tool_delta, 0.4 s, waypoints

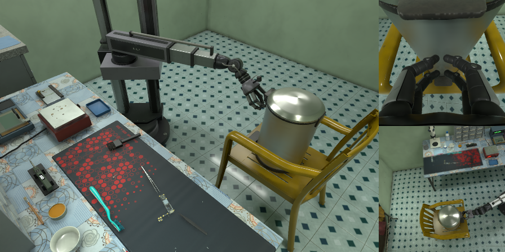R 369 810 1033, 56 62 -54, -69 0 -72, 7, tips 18 -12 147, 18 11 146, -18 12 147, -18 -12 147. Camera 1457, 0 68 74, 100 0 0

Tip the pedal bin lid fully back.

R535500472500498500499t500500500i500500500m500500500r500500500
